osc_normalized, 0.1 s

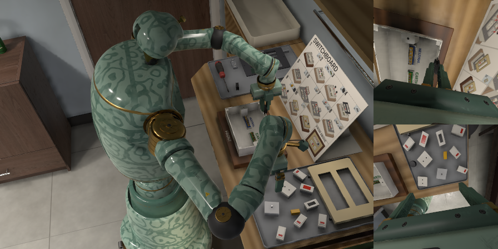R 384 -337 197, 0 0 -100, 0 -100 0, 110. L 495 29 101, 0 0 -100, 100 -4 0, 11. Base. Camera 85 -1005 1242, 6 67 -74, 97 -21 -11

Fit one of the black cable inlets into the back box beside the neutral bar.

[0.000, 0.000, 0.000, 0.000, 0.000, 0.000, -1.00, 0.002, 0.000, -0.008, 0.000, 0.000, 0.000, 1.00, 0.000, 0.000, 0.000]
